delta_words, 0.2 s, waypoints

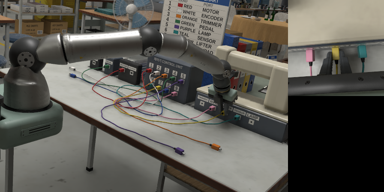R 415 511 1459, 31 87 37, 76 0 -64, 15. Base. Camera 1364, 4 32 95, 99 -14 0

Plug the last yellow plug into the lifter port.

R left 1 near 1 tipaway 0 open 15 B500501500
